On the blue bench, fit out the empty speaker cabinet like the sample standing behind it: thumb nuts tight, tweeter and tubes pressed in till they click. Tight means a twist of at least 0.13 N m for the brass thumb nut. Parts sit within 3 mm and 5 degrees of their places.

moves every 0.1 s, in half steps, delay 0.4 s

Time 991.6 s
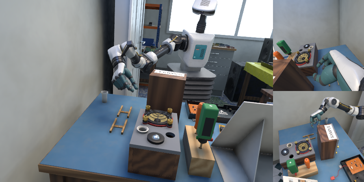C522 R501569438569564466455500411011t515529624i515565625m506544575r490540566l479539560e517564544

R494492509500510500500t500495500i500505500
R484490513500520502500t500486500i500514500
R475486519500532502500
R472484522500538502500
R470484524500540502500
R472484524500540502500
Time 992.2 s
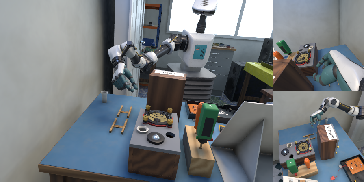C522 R501569438568564465454500411012t515528624i515566625m506544575r490540566l479539560e517564545

R476486523502540502500
R476488523502542502500
R478490523502540502500
R478492523502542502500
R480492522502540502500
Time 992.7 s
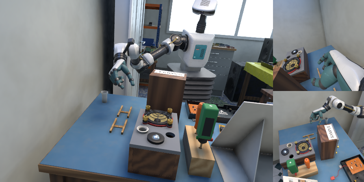C522 R493567442554566447430500428032t515515624i515579625m506544575r490540566l479539560e511569555

R482494522502540502500
R484498523503540504500
R485500525503542504500
R489504525504542501500
R489504527504540501500
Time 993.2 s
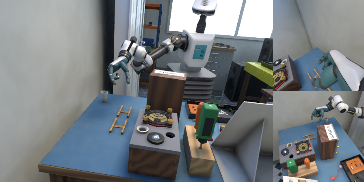C522 R486565446532567434410500456032t515515624i515579625m506544575r490540566l479539560e511573559

R489508529504540501500
R488508533504540501500
R487512537504542501500
R484514542504542501500
R483518546504540499500
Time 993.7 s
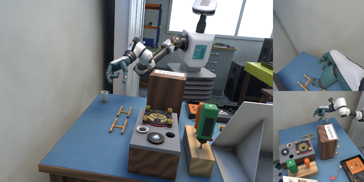C522 R481567451508570429401499488032t515515624i515579625m506544575r490540566l479539560e517578556

R480522553504540499500
R477524560504540499500
R474528566504542497500
R469532573502542498500
R468534578502542498500
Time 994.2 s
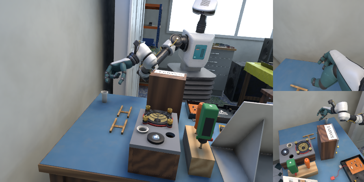C522 R476570460484572432402498522032t515515624i515579625m506544575r490540566l479539560e522582553

R467538582502540498500
R469538579502540498500
R476542564502532498500
R484542544502522498500
R492528524
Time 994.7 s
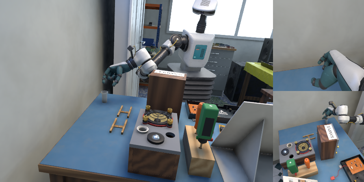C522 R469578476464574443415499553032t515515624i515579625m506544575r490540566l479539560e520584559

R498510511500504500500
hold
hold
hold
R502504502
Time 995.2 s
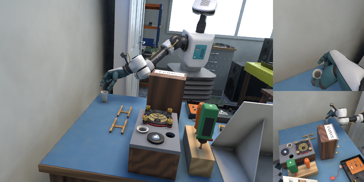C522 R462589490453575453430500571032t515515624i515579625m506544575r490540566l479539560e515585567

R502514502
R502522502
R502522500
R502520500
R502518500
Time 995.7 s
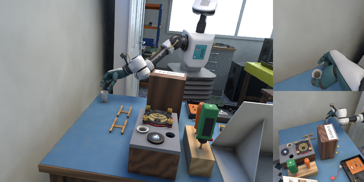C522 R462589490453575453430500571032t515515624i515579625m506544575r490540566l479539560e515585567

R502510502
hold
hold
R500496502
hold
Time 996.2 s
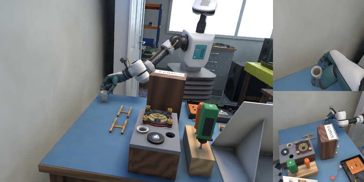C522 R462595489453575453430500571032t515515624i515579625m506544575r490540566l479539560e517587568

Rt500506500i500495500
hold
Rt500506500i500495500
Rt500505500i500495500
Rt500504500i500495500
Rt500504500i500495500
Ri500497499
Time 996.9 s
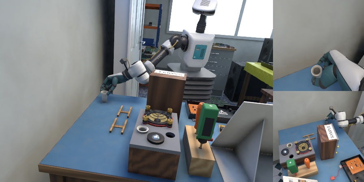C522 R462596489453575453430500571026t515518624i515576625m506544574r490540566l479539560e517587568

Rt501510498i501491498m500500497r500500498l500500498
Rt501516496i502485496r500500497l501500497
Rt501517495i502484496m500500497
Rt501517496i502482496m500500497r500500497l501501497
Rm500500497r500500497
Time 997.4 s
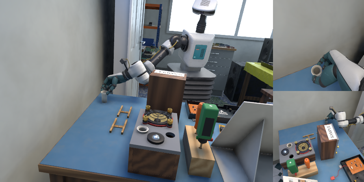C522 R462596489453575453430500571021t515522625i515572625m506544574r490540566l479539560e517587568

Rm500500497l500500498
Rm500500497r500500497l500500498
hold
Rt502518496m500500497r500501497l500501498
hold
Rm500500497r500501498l500501498
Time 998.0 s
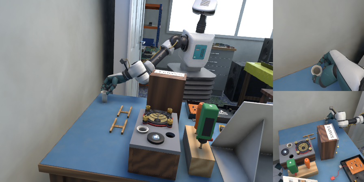C522 R462596489453575453430500571019t515523624i515571625m506544568r490540561l479540555e517587568

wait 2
R503490504t501517496m500501499r500501499l500501499
R503478504
R502462502
R502448502r499501499
R502450502
hold
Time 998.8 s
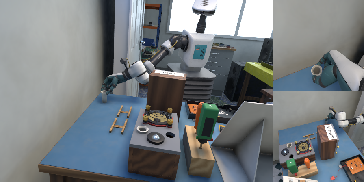C522 R462595489453575453430500571019t515523624i515571625m506544563r490541557l478542551e517587568

R500488502
hold
hold
R502476487500490502500
R501458471502480502500
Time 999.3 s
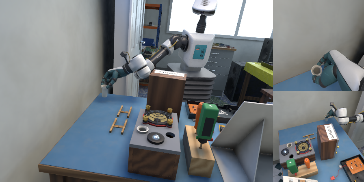C522 R463587489453575453430500571020t515523624i515571625m506545563r490542556l478542551e515584566

R497436456503468504500
R496430448503462504500
R493424444503458504500
R493424444503458504500
R490424447503458504500t500517496r500501500
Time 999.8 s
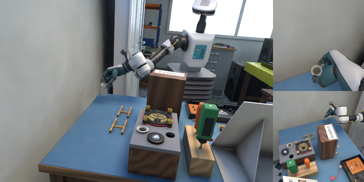C522 R462583486456575450424499565020t515523624i515571625m506545563r490542556l478542551e515583565

R488426449503458504500
R487426452501458506500
R485428456501458506500
R482428459501458504500
R478430461503458504500
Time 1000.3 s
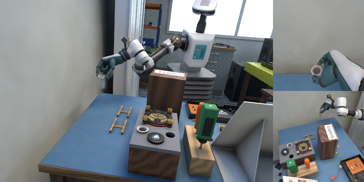C522 R461566472473576440407495536020t515523624i515571625m506545563r490543556l478542551e513576558

R477436466503458504500
R478442470501458504500
R481454477498458502500
R487466484498458500500
R494482491497460496500
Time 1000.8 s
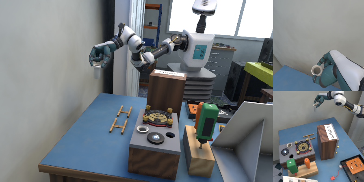C522 R457550461492577436400492502020t514523624i515571625m506545563r490543556l478542551e512566551

R501494496495460495500
R508508500495460493500
R515518505494460491500
R520528508496460489500
R525538511496460489500
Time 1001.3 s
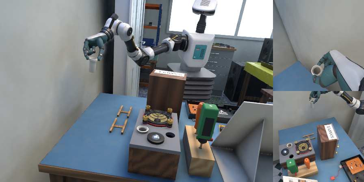C522 R454543455515576437406492468020t514523624i515571625m506545563r490543556l478542551e511555548

R527540513498466488500
R525536515498472488500
R518520511498484492500
hold
R505498503500498500500
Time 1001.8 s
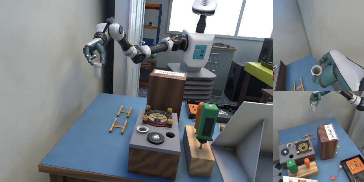C522 R458549456541572443421497439020t514523624i515571625m506545563r490543556l478542551e505552555

hold
hold
hold
B501498503
B502491513
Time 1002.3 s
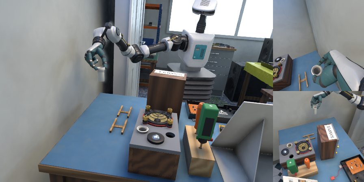C522 R461553458549569448427500431020t514523624i515571625m506545563r490543556l478542551e502553559

R503496504 B505481527
B508471542
B511462554
B513454565
B515450572
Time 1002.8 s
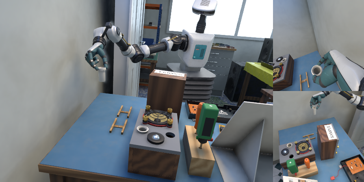C522 R463553454550569449429500430020t514523624i515571625m506545563r490543556l478542551e502552557

B517447577
B518446579
B517447577
B516450573
B513456565
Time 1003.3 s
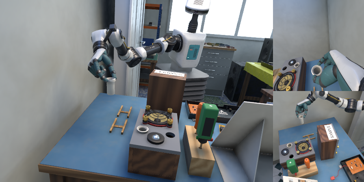C522 R480554415561569461445500416020t514523624i515571625m506545563r490543556l478542551e497552527

B511463555
B508471542
B505481527
B502492512
hold
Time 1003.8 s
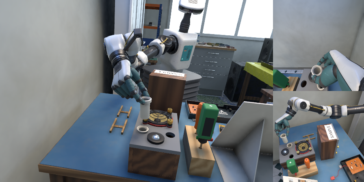C522 R512554374568569478468500405020t514523624i515571625m506545563r490543556l478542551e500553486

hold
hold
hold
hold
hold
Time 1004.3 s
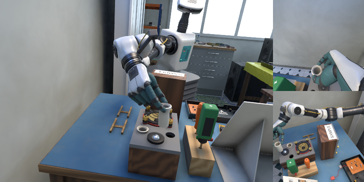C522 R522553366570570482475500403020t514523624i515571625m506545563r490543556l478542551e502552474

hold
hold
hold
hold
R518508519501488504500
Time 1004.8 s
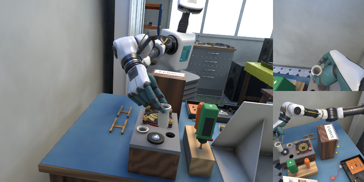C522 R522554366570569482475500403020t514523624i515571625m506545563r490543556l478542551e503552473

R533520532501476506500
R543530543502468510500
R543532543502468510500
R536540536500474508500
R528546527499480506500
R514534518500488502500
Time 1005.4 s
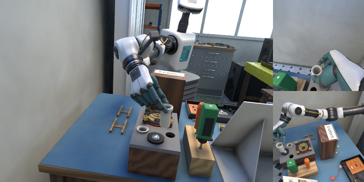C522 R525555368569571487481500402020t514523624i515571625m506545563r490543556l478542551e501553474

hold
R501498506
hold
hold
R501506504
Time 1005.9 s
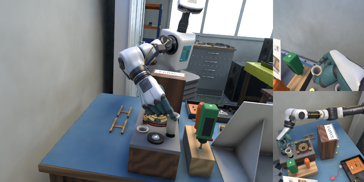C522 R532566375566575501501500400020t514523624i515571625m506545563r490543556l478542551e498556477

R501516504
R501520504
R499516504
hold
hold
hold
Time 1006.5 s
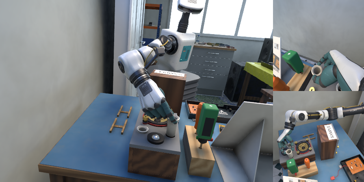C522 R532568376566575501502501400020t514523624i515571625m506545563r490543556l478542551e498556478

R501516504
R501538504t502517496
R501554504
R501550506
R501530506
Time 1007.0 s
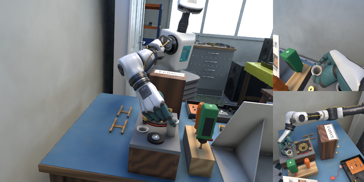C522 R532570376566575501501500400020t514523624i515571625m506545563r490543556l478542551e497557478

hold
R501498504
hold
R501496504
Rt500509498i501491498
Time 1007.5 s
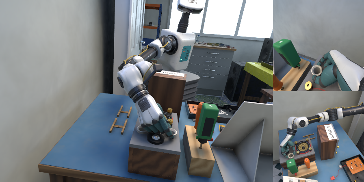C522 R532581376567575501501500400020t515523624i515571625m506545563r490543556l478542551e496560480

Rt500501500i500499500
Rt500498500i500502500
Rt500496500i500504500
Rt500496500i500504500
hold
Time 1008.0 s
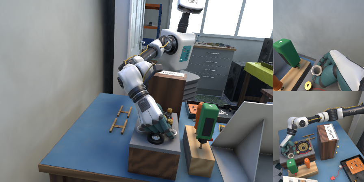C522 R532581376566575501501500400020t515523624i514571625m506545563r490543556l478542551e496560480

Ri500501500m500499504r500498503l501498502
Rt501499500m500498507r500499503l500499503
Ri501500500m500498508r500498507l501498506
Rm500500506
R501492504r500499506l500500503
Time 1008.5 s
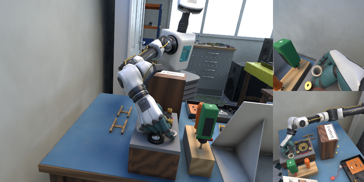C522 R532581376566575501501500400027t514518625i514576625m506545563r490543556l478542551e496560480

R500488502r500500504l500500502
R500480502r500500504
R500476502m500500501r500500501
R499478504l501499501
Rm500500502
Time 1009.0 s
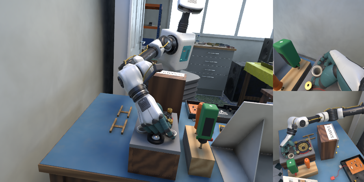C522 R532581376566575501501500400027t515518625i515576625m506543572r490540564l478540557e496560480

hold
R501496504l500500501
hold
hold
Rt500506500i500494500
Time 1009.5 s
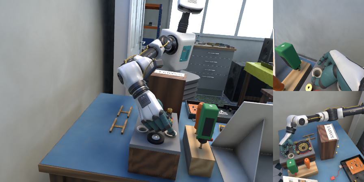C522 R532577375566575501501500400027t515518625i515576625m506543574r490540566l479539559e497559479

Rt500512500i500488500
Rt500512500
Rt500506499i500495499
Rt502521493i503480493m500500497r500500498l500500498
Rt500505499i500494499m499500500r500499500l501500500
Rt502518494i503482494m500500498r500500498l501500498
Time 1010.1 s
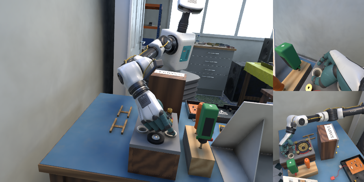C522 R532577375567575501501500400020t515522625i515571625m506543574r490540566l479539560e497559479

Rt499491504i498509504m500500502r500500501l500500501
Rt500505499i501495499m500500499r500501499l500500499
Rt499490503i498510503m500500501r500500502l500500501
R501494506m500500501r500500501
hold
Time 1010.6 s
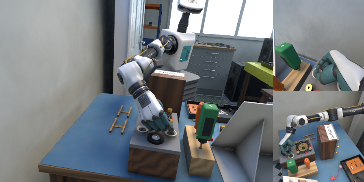C522 R532577375566575501501500400000t516539622i517554622m506543573r490540565l479539559e497559479

hold
R501496504
hold
hold
hold
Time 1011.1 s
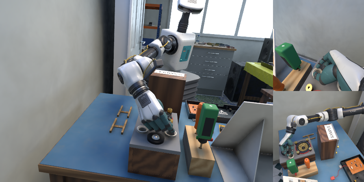C522 R532577375566575501501500400006t515532624i516562625m506544574r490540566l479539559e497559479

R501504504
R501514504
R501522506
R499520506
R501526506t498500500
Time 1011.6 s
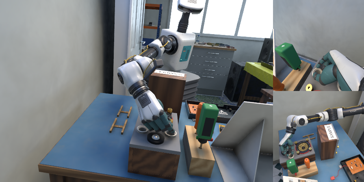C522 R532577375566575501501500400007t515531624i515562625m506544575r490540566l479539559e497559479

R501534504
R503542504t496499500
R502550502t495500500
R505554503t496506499i499495499m500500498r500500499l500500499
R505558503t497514496i500488496m500500497r500500497l500500498
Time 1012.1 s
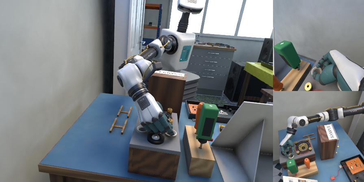C522 R532579375567574500501499400007t518531624i516563625m506544575r490540566l479539559e497559480

Rt497521493i501480493m500500497l501500497
R503504493502500500500t497520492i501479492m500500497r500500497
R501502496502500500500t498512495m500500497r500500497l501501497
Rm500500497
Rm500500497r500500497l500500498
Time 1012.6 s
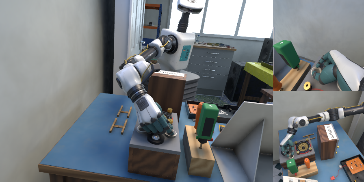C522 R531580375568573498501496400001t520537623i518562624m506544572r490540564l478539558e497560480

Rm500500497r500500497l500500498
R502502508m500500497
R501500506m500500497r500501497l500501498
R501498506t500507496m500500497
R501496504t500508496
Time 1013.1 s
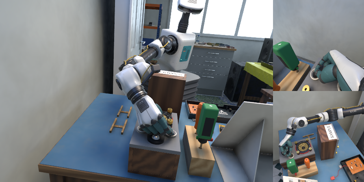C522 R531580373569573497501496400000t517545620i517554622m507544568r490540560l479540554e497560480

R503486507t500504498i502491496m500500499r500500501
R504472511t499495502i500499500m500500502r500498503l501498502
R505460513t498486504i498509502m500501506r500499506l500499504
R505456515t498485504i498511503m500500506l500499504
R504466511r500500504l500500503
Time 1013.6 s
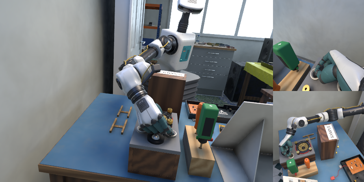C522 R531580373568573498501496400000t517544620i517554622m507544564r490541557l478541552e497560480

hold
Rm499500502r500500502l500500502
hold
Rm500500502l500500502
R501490506t500492500i500508500m500500502r500501501
